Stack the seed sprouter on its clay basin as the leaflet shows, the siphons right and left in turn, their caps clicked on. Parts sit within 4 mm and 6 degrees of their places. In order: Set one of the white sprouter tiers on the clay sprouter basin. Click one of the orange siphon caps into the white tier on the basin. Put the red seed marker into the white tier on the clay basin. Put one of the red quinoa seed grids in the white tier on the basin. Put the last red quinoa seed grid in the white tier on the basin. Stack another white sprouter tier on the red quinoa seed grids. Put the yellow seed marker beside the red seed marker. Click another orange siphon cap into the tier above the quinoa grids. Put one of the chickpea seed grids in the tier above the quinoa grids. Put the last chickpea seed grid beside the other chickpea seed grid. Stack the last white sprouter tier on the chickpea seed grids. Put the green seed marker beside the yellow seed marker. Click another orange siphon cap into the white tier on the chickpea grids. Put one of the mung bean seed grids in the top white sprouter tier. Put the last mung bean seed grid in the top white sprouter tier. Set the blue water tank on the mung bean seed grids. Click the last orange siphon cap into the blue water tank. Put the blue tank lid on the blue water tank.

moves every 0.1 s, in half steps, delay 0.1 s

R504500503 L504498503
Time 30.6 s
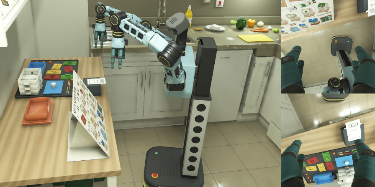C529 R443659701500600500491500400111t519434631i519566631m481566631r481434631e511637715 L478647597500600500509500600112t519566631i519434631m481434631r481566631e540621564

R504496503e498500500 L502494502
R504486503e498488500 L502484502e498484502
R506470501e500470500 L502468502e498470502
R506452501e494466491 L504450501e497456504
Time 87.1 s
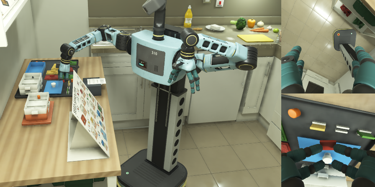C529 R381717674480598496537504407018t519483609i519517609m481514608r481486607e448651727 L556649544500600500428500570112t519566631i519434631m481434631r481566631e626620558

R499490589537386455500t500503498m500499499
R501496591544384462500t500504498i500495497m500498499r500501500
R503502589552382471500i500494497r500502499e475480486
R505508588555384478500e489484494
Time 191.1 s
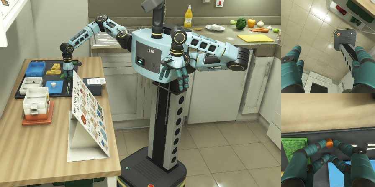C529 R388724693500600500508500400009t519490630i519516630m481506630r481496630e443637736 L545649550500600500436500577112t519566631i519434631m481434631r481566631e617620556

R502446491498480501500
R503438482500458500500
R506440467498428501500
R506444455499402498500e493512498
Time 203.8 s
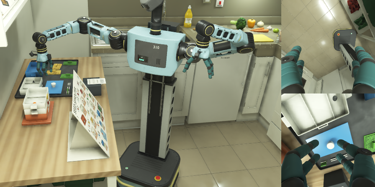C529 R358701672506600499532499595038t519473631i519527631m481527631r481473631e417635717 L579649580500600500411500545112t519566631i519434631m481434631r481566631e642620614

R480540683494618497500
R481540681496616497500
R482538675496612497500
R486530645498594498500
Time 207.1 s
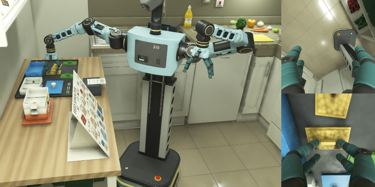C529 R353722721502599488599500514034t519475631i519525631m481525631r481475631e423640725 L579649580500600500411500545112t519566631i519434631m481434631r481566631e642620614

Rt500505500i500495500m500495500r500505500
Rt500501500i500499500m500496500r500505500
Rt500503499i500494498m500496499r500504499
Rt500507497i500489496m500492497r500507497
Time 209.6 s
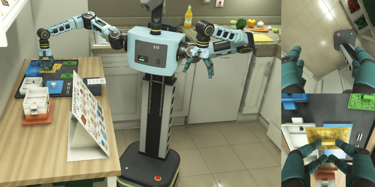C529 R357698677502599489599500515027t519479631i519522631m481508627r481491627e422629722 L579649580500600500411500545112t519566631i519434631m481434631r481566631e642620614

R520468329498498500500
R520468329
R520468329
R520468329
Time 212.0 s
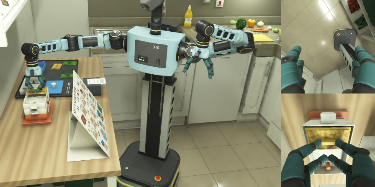C529 R365695601504599488598498518027t519479631i519522631m481508627r481491627e402652672 L579649580500600500411500545112t519566631i519434631m481434631r481566631e642621614

R502528502t500506498i500488496
Rt500502500i500496499
R502508502t500499500i500501500m500501500r500499500
Rt500497500i500503500m500503500r500497500
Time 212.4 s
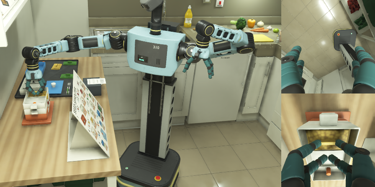C529 R365699601504599488598498518028t519478631i519523631m481508627r481491627e403653673 L579649580500600500411500545112t519566631i519434631m481434631r481566631e642621614

Rt500495500i500505500m500506501r500494501
Rt500493500i500507500m500514503r500487503
Rt500493500i500502500m500514503r500487503
Rt500494500m500512503r500489503
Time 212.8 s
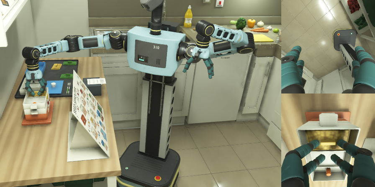C529 R365699601504599488598498518039t519473631i519528631m481516629r481483629e403653673 L579649580500600500411500545112t519566631i519434631m481434631r481566631e642621614

Rm500508502r500493502
Rm500505501r500495501
hold
Rt500500501
Rt500501500
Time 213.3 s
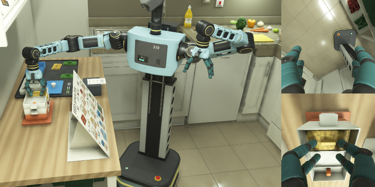C529 R365699601504599488598498518042t519469631i519528631m481527631r481473631e403653673 L579649580500600500411500545112t519566631i519434631m481434631r481566631e642620614

hold
Rt500502500
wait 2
R502480502
R502460502t500501500
R502430502t500502500
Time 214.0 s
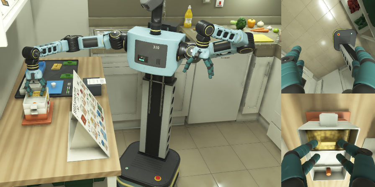C529 R365698601504599488598498518041t519471631i519528631m481527631r481473631e403653673 L579649580500600500411500545112t519566631i519434631m481434631r481566631e642621614

R501414510500502500500t500502500
R498426542500514500500
R492450584500526500500
R486484625500540500500
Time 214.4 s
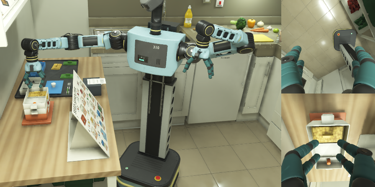C529 R365687604504599487599498515039t519472631i519528631m481527631r481473631e402651673 L579649580500600500411500545112t519566631i519434631m481434631r481566631e642620614

R485508653500550500500
R482522669500556498500
R484528673502558498500
R484530675502558498500e559424625
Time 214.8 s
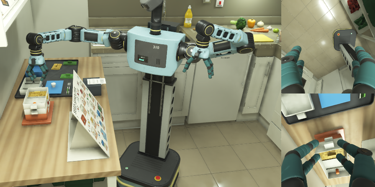C529 R362688626500599487599499489039t519473631i519528631m481527631r481473631e404644693 L579649580500600500411500545112t519566631i519434631m481434631r481566631e642621614

R484532675502558498500e564432608
R483532677500558498500e566444594
R483532677500558498500e567452582
R483532677500558500500e565464572
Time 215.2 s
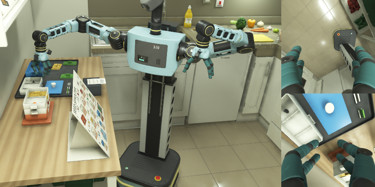C529 R358693653496599488592498460039t519473631i519528631m481527631r481473631e414633712 L579649580500600500411500545112t519566631i519434631m481434631r481566631e642620614

R483534677502560500500
R484534675502558500500
R482532675502558500500
R482532675502558500500
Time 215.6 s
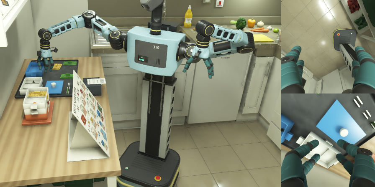C529 R355699680493599489574498433039t519473631i519528631m481527631r481473631e423628722 L579649580500600500411500545112t519566631i519434631m481434631r481566631e642620614

R482532675502558500500e529502526
R482532675502558500500e521510521
R482532675504558501500e510518516
R482534673504558501500e503526510
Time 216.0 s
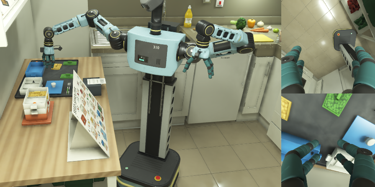C529 R352704707490599492550498414039t519473631i519528631m481527631r481473631e428627727 L579649580500600500411500545112t519566631i519434631m481434631r481566631e642621614

R482534673504558501500
R482534671502558500500
R483530661502556500500
R485524633504546501500
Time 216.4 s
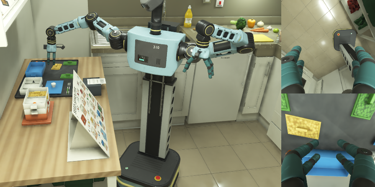C529 R349710734489599496521498402039t519473631i519528631m481527631r481473631e428632728 L579649580500600500411500545112t519566631i519434631m481434631r481566631e642621614

R488516599504534501500
R492508559504520501500
hold
hold
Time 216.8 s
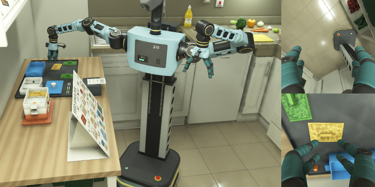C529 R347713750489599498503499400039t519473631i519528631m481527631r481473631e423640725 L579649580500600500411500545112t519566631i519434631m481434631r481566631e642621614

hold
hold
hold
R504514499
R506528499
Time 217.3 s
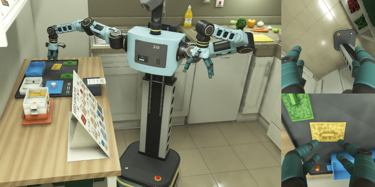C529 R347713751488599499502500400039t519473631i519528631m481527631r481473631e422640724 L579649580500600500411500545112t519566631i519434631m481434631r481566631e642620614

R506538501502500502500
R506540501
R504536501
R504530499
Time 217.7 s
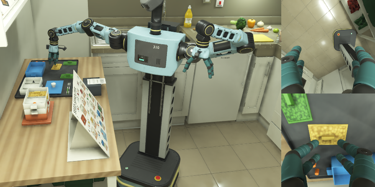C529 R347718751488599500503500400039t519473631i519528631m481527631r481473631e422642724 L579649580500600500411500545112t519566631i519434631m481434631r481566631e642620614

R502520498
hold
hold
Rt500505500i500494500m500495500r500505500
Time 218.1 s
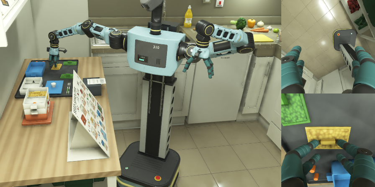C529 R347722751487599500503500400039t519473631i519528631m481527631r481473631e422644724 L579649580500600500411500545112t519566631i519434631m481434631r481566631e642620614

hold
Rt500505500i500494500m500495500r500505500
Rt500505500i500495500m500495500r500505500
Rt500503499i500496499m500497499r500503499
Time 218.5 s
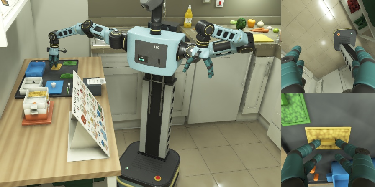C529 R347722751488599500502500400030t519477631i519523631m481523631r481477631e422644724 L579649580500600500411500545112t519566631i519434631m481434631r481566631e642620614

Rt500505498i500491497m500493498r500507498
Rt500508497i500486495m500489496r500511496
Ri500486495
Rt500510497i500485495m500492497r500508497
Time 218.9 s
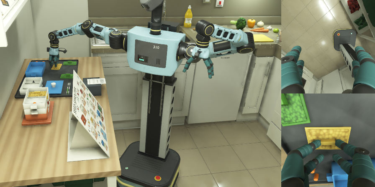C529 R347722751488599500502500400027t519478631i519522631m481516629r481484629e422644724 L579649580500600500411500545112t519566631i519434631m481434631r481566631e642620614

Rm500496499r500504499
hold
hold
R502478500
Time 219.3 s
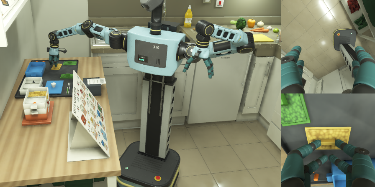C529 R347722751488599500503500400027t519478631i519521631m481508627r481492627e422644724 L579649580500600500411500545112t519566631i519434631m481434631r481566631e642620614

R503460492
R508446461500490500500e523454521
R511444419500476500500
R515446377500462500500
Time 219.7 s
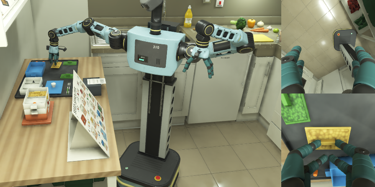C529 R348717748488599500504500400027t519478631i519521631m481508627r481492627e423641725 L579649580500600500411500545112t519566631i519434631m481434631r481566631e642620614

R519450347500454500500
R522456329498448500500
R523458321498446500500e514456498
R525460320498446500500e503468492
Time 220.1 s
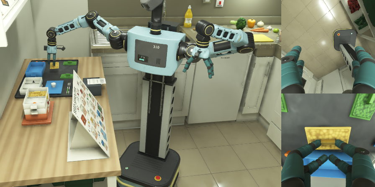C529 R350710726488599498528501404027t519478631i519521631m481508627r481492627e429630728 L579649580500600500411500545112t519566631i519434631m481434631r481566631e642620614

R525460320498446498500e494480487
R525460322498446498500e484486482
R525462320498446498500e475494476
R523462319498446500500e466504471
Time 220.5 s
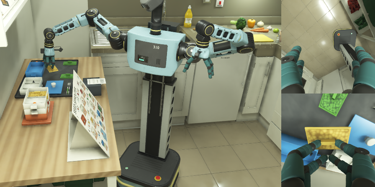C529 R354703698490599495554501416027t519478631i519521631m481508627r481492627e428625726 L579649580500600500411500545112t519566631i519434631m481434631r481566631e642620614

R523462319498446500500
R523462321498446500500
R525462324498446500500
R525462324498446500500
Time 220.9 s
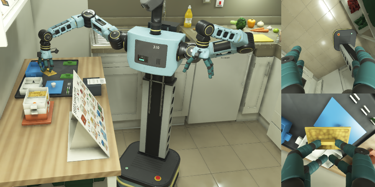C529 R357698670492599492575501434027t519478631i519521631m481508627r481492627e422626721 L579649580500600500411500545112t519566631i519434631m481434631r481566631e642620614

R525462324498448500500
R525462324498448500500
R523462323498448500500
R523464323498448500500
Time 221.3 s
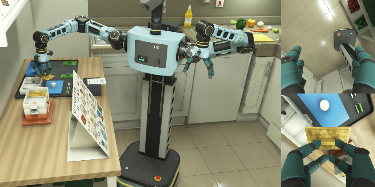C529 R361692643495599490591501458027t519478631i519521631m481508627r481492627e413632710 L579649580500600500411500545112t519566631i519434631m481434631r481566631e642620614

R523468323498448500500
R525478322498446500500e460590341
R525488322498446500500
R525496322498446502500
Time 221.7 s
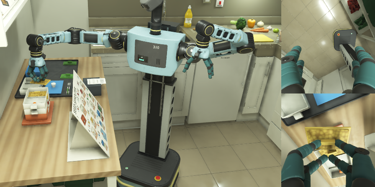C529 R364688616499599489599499486027t519478631i519521631m481508627r481492627e403646690 L579649580500600500411500545112t519566631i519434631m481434631r481566631e642620614

R526500328500448502500
R524502356499458504500
R519502392499468504500
R511500435
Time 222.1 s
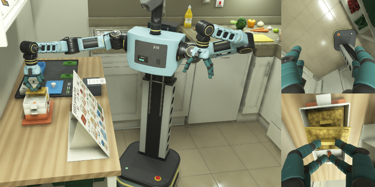C529 R367688590503599489599498512027t519478631i519521631m481508627r481492627e404653662 L579649580500600500411500545112t519566631i519434631m481434631r481566631e642621614

R504498470499490504500
hold
R500498500
hold
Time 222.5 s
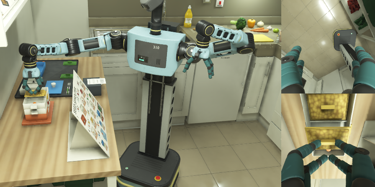C529 R368688584502599489598500518027t519478631i519521631m481508627r481492627e406652654 L579649580500600500411500545112t519566631i519434631m481434631r481566631e642621614

hold
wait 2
R501498504
hold
hold
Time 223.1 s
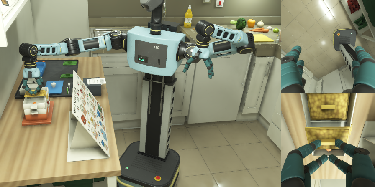C529 R368688584502599489598500518027t519478631i519521631m481508627r481492627e406652654 L579649580500600500411500545112t519566631i519434631m481434631r481566631e642621614

hold
R503508505504500501500
R507518505508500501500
R507530505
R506538503506500501500
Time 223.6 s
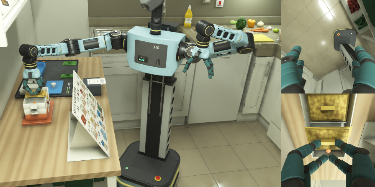C529 R368690585502600491598500518027t519478631i519521631m481508627r481492627e406652654 L579649580500600500411500545112t519566631i519434631m481434631r481566631e642621614

R504540503
R502538502
R502532502
R502524502t500507498i500489497
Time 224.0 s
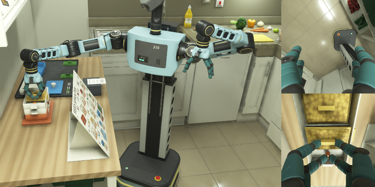C529 R369696585502600493598500518027t519478631i519521631m481508627r481492627e406654654 L579649580500600500411500545112t519566631i519434631m481434631r481566631e642621614

R502516502t500502499i500496499
Rt500499500i500501500m500501500r500499500
Rt500497500i500503500m500503500r500497500
Rt500495500i500505500m500506501r500494501
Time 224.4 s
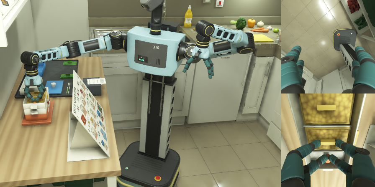C529 R369699585502600493598500518030t519477631i519523631m481508627r481491627e406656654 L579649580500600500411500545112t519566631i519434631m481434631r481566631e642621614

Rt500493500i500506499m500514502r500487502
Rt500497500i500503500m500514503r500486503
Rt500500501m500512503r500488503
Rt500502500m500507502
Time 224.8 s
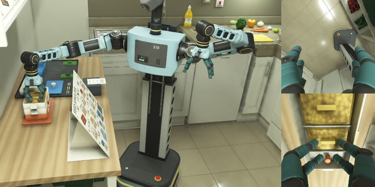C529 R369699585501600493598500518040t519471631i519528631m481521629r481479629e406656654 L579649580500600500411500545112t519566631i519434631m481434631r481566631e642621614

Rt500501500m500504501r500496501
hold
Rm500502500r500498500
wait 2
R502480502
R502458502
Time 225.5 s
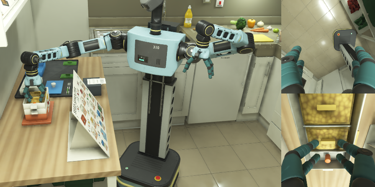C529 R369699585501600493598500518039t519473631i519528631m481527631r481473631e406656654 L579649580500600500411500545112t519566631i519434631m481434631r481566631e642621614

R501430504
R498416512t500494500i500506500m500506500r500494500
R486428544t500482500i500518500m500518500r500482500
R468456584502502500500t500471500i500529500m500529500r500471500
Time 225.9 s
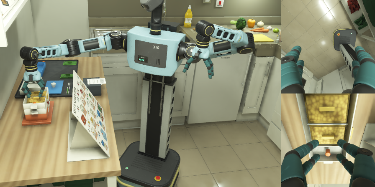C529 R369691585501600493598500518041t519472631i519529631m481528631r481472631e406653654 L579649580500600500411500545112t519566631i519434631m481434631r481566631e642621614

R452490625504502501500t500469500i500533499m500533500r500467500
R443514650504502501500t500477498i500527497m500528497r500472497
R439526661504502501500t500485497m500517497r500483497
R439532663504502501500
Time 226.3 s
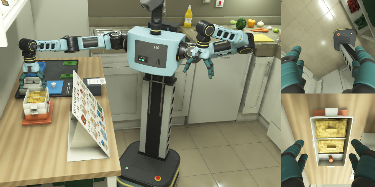C529 R362687600501600494599500517109t519437631i519562631m481562631r481438631e403651666 L579649580500600500411500545112t519566631i519434631m481434631r481566631e642621614

R439536663504502501500
R439538661504502501500
R437544661506502501500
R437546661
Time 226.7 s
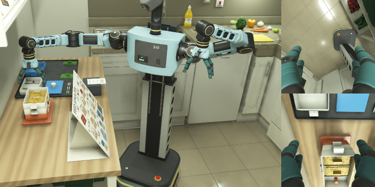C529 R352693625501600495599500516111t519430629i519569629m481569629r481431629e403649684 L579649580500600500411500545112t519566631i519434631m481434631r481566631e642621614

R439550661506502501500
R439550661
R439550659504502503500
R442546651504502503500
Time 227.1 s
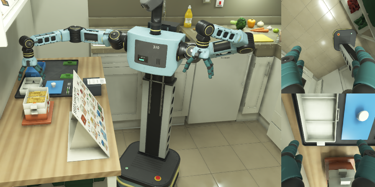C529 R342701650501600498599500516111t519430629i519569629m481570629r481431629e405644695 L579649580500600500411500545112t519566631i519434631m481434631r481566631e642621614

R452538627
R464526596504502503500
R480516558
hold
